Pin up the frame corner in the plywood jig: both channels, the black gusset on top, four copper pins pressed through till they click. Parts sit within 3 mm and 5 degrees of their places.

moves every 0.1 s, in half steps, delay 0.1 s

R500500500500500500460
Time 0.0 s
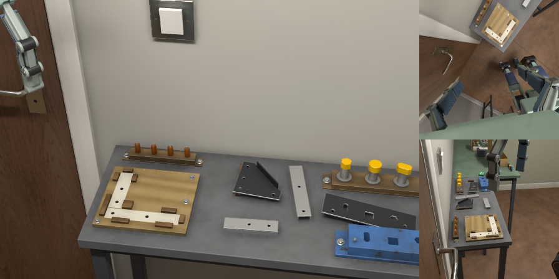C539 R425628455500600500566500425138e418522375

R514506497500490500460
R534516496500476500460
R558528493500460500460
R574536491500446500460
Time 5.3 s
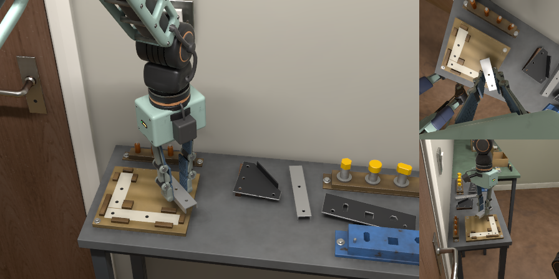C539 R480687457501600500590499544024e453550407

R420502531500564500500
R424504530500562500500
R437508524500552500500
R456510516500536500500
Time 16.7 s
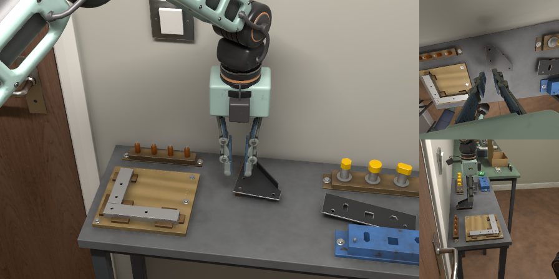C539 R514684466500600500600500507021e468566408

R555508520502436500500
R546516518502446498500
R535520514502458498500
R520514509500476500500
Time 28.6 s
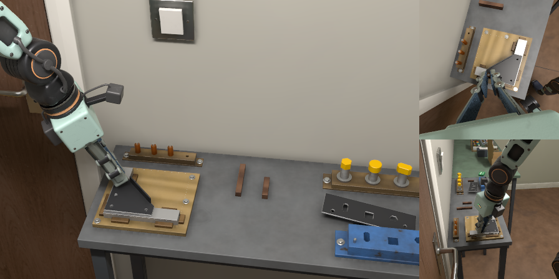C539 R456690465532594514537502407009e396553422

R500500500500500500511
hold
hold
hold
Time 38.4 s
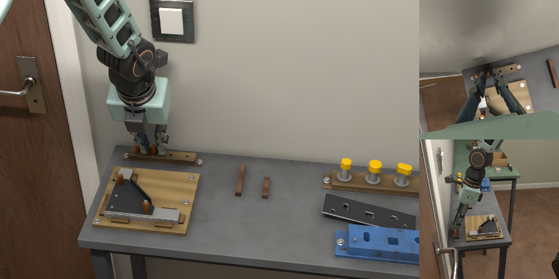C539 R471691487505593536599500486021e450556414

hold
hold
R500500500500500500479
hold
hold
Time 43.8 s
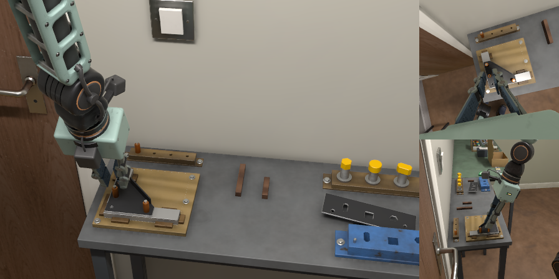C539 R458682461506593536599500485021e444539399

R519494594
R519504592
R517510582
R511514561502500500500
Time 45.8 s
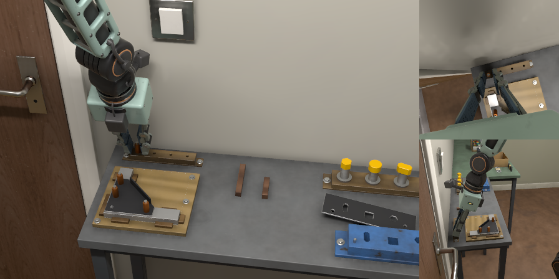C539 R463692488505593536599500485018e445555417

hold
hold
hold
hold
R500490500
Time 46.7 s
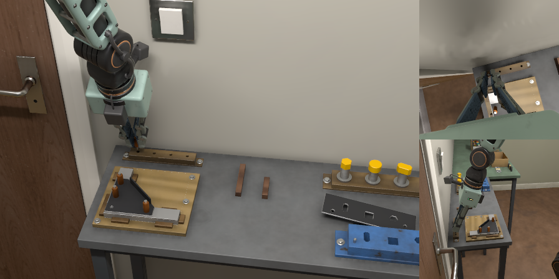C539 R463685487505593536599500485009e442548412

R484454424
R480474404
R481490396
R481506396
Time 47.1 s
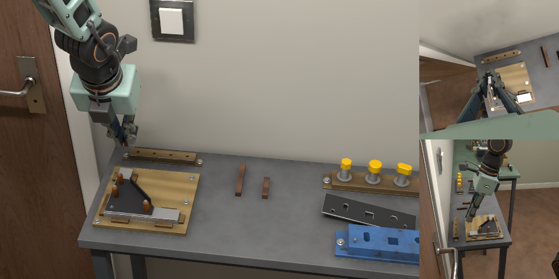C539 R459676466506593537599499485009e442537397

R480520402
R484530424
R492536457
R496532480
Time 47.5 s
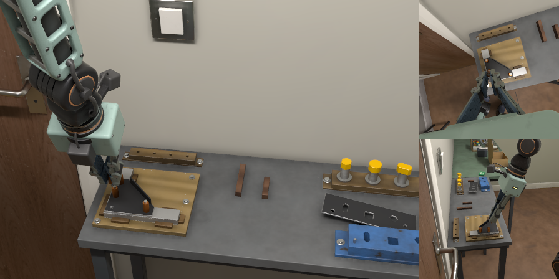C539 R456681450506593537599500485009e447536392

R499516494
R500504498
R500500500
hold
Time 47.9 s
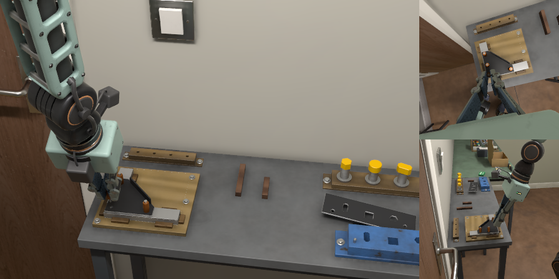C539 R455684449506593536599500485009e449538393

R500504500
R502514500
R502520500
R500518500
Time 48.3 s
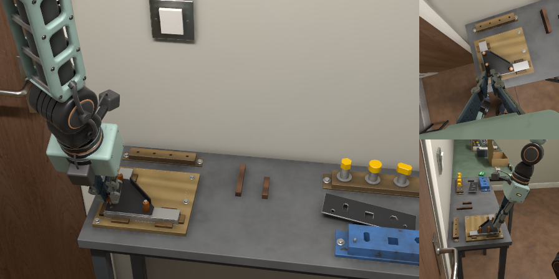C539 R455687449505593536599500485009e450540395

R500514500
R500510500500500498500
R500514498
R497520496
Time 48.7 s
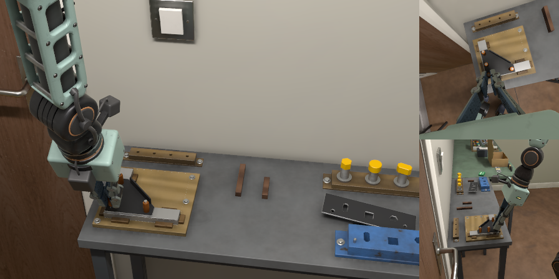C539 R455689449506593536599499485009e451541397

R497520496
hold
hold
hold
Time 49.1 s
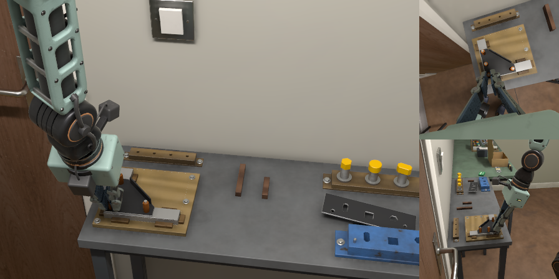C539 R455690449507593537599499485009e452542397

R500502498
R500496500
R500494502
hold
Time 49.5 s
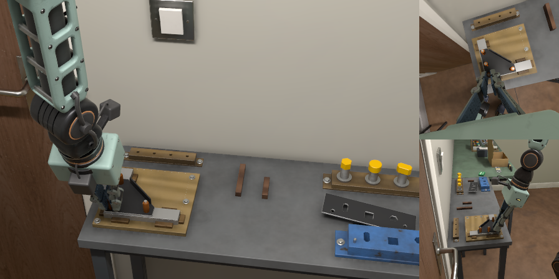C539 R455690449506593536599499485009e451542397

hold
hold
R500502500
R500504500
hold
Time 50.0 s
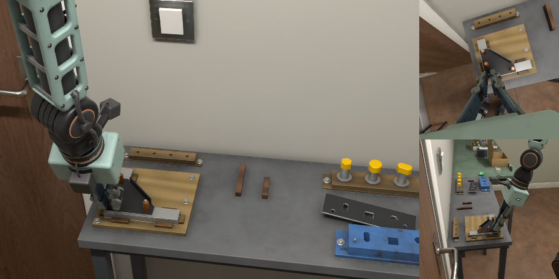C539 R455690449506593536599499485009e451542398

R500500500500500500511
hold
hold
hold
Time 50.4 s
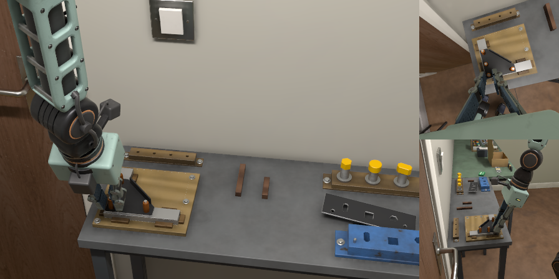C539 R455690449506593536599499485021e451542398

R500498500
R500480500
R500460498500500500540
R494440489500500502540
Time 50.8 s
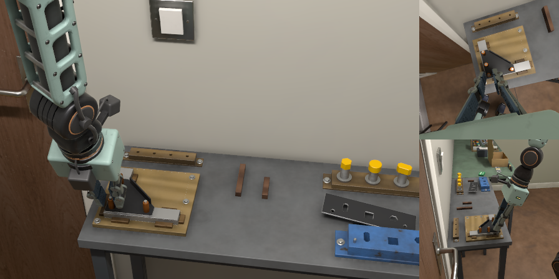C539 R455684449506593536599499485027e449539394

R490428481500500502540
R484428468500500500537
R479438461
R481454465
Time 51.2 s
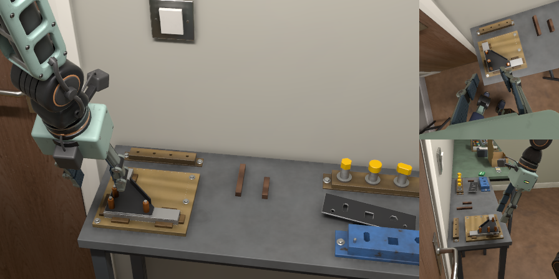C539 R452671442506593536599499485070e438528379

R489470474
R494486487
hold
hold
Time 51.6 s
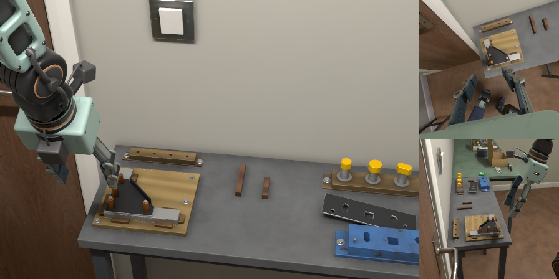C539 R450667439506593536599499485070e434525373

hold
hold
hold
hold
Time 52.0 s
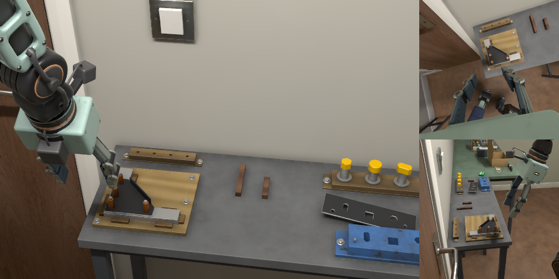C539 R450667439506593536599499485070e435525373

hold
hold
hold
hold
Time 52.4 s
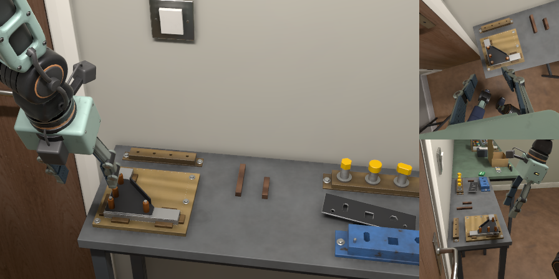C539 R450667439506593536599499485070e435525373

done
